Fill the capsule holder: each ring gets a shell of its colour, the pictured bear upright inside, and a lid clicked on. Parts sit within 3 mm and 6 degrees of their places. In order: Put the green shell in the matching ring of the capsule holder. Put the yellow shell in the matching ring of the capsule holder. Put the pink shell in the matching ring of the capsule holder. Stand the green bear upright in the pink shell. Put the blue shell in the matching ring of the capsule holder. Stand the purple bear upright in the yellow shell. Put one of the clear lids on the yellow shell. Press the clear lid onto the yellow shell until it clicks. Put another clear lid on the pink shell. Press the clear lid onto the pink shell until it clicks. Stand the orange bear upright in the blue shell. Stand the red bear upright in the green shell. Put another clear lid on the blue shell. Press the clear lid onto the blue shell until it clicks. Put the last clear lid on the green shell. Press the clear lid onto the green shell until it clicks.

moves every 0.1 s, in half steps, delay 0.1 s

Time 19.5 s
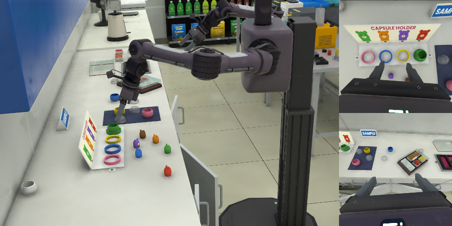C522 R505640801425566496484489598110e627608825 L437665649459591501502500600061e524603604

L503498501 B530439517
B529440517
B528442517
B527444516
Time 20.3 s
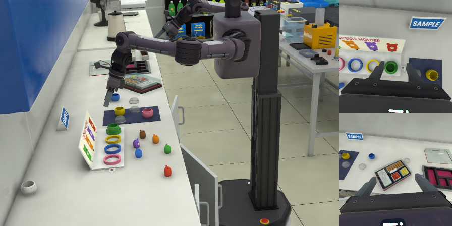C522 R473640840426566488475489596110e592608877 L421665682459591497492500600061e511603647

B513473508
B509481505
B505489503
hold
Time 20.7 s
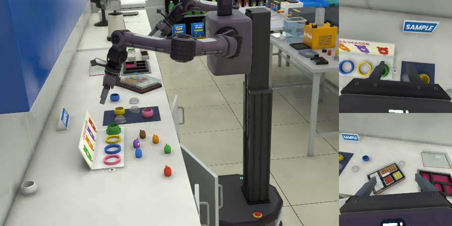C522 R463640852426566486472489595110e582608890 L415666692460591495489500599061e507603657

hold
hold
hold
hold
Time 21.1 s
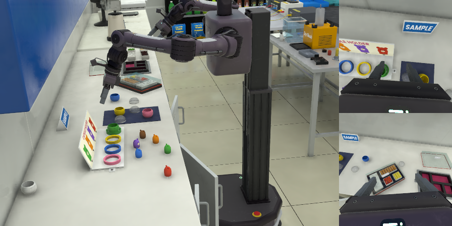C522 R463639852426566486472489595110e582608891 L415665692459591496489500599061e507603658

hold
hold
hold
hold
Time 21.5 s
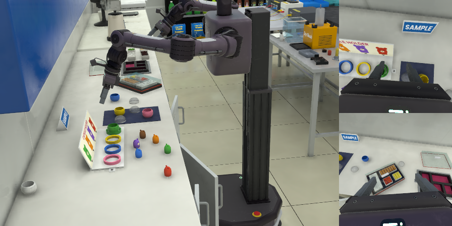C522 R462640852426566486472489595110e582608891 L415666692460591495489500599061e506603658

hold
L504502509500490500500e492492511
L509508522502480499500e484480521
L516514541501472497500e478478531
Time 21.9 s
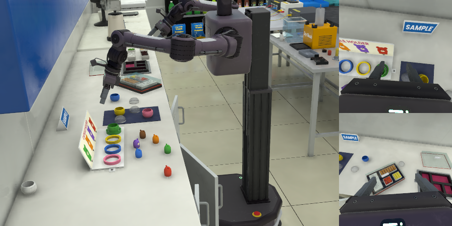C522 R463640852426566486472489595110e581608891 L415666693460591494486500599061e506603659

L521518555501466497506e469474545
L524524566503464496500e463472556
L524526571503462496500e463472565
L526528570501462497500e463478572
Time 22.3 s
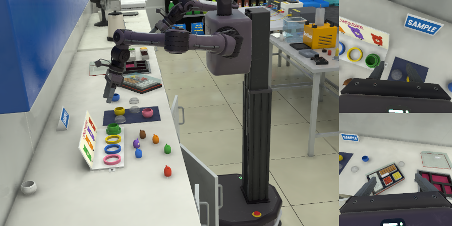C522 R462640852426566486472489595110e582607891 L419670705464592487463499593061e500597668

L526528570501464497500e465480578
L524532566503464496500e467486581
L523534560503462496500e472488583
L522536547503462496500e479492578
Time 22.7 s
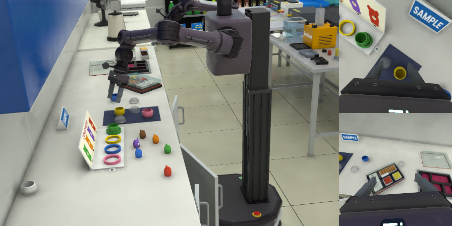C522 R463640852426566486472489595110e581608891 L424677720471593478438499579067e493592684

L516532532503466496500e484498566
L509524518502478499500e489506541
L505518506
hold
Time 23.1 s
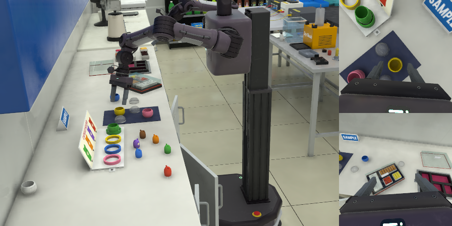C522 R462640852426566486472489595110e581608891 L427684729479594473421500562067e489591698

L503502496
hold
hold
L502510499
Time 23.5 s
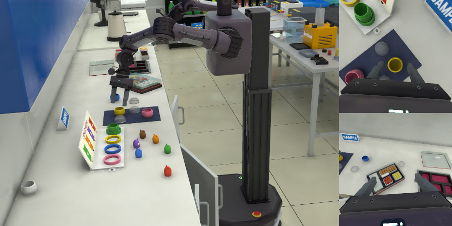C522 R463640852426566486472489595110e581608891 L427686729479594473421500561067e489592698

L502522499
L501532497
L501534497
L503526496500498500500
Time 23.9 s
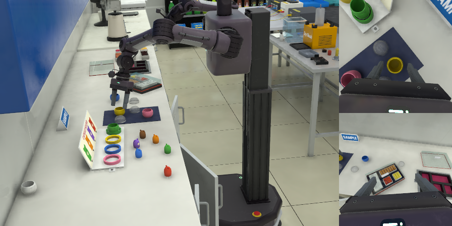C522 R463640852426566486472489595110e581608891 L427690729479594473421500561067e488595698

L502514499
L503506501
hold
hold
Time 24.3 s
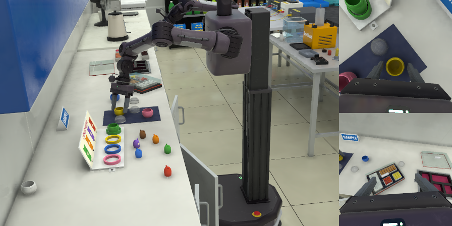C522 R463640852426566486472489595110e581608891 L427694729480594473421500561067e487597699

L503498496502500499477
hold
hold
hold
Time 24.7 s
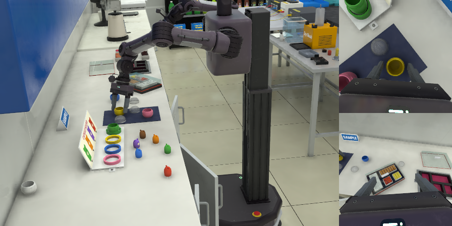C522 R463640852426566486472489595110e581608891 L427694729480594474421500561067e487597699

hold
hold
L502500499
hold
L502500499500500500494
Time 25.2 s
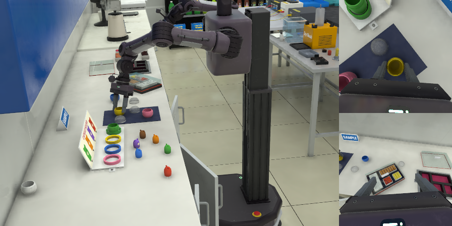C522 R463640852426566486472489595110e581608891 L427694729480594474421500561048e487597699

hold
hold
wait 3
L504480498500502500500
L502456495500504500500
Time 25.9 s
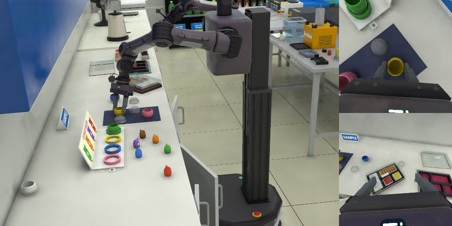C522 R463640852426566486472489595110e581608891 L427694729480594474421500561048e487597699

L502434477500510500500
L503426452500518500500
L504444424500524500500e535458431
L504470402500524500500e539472422
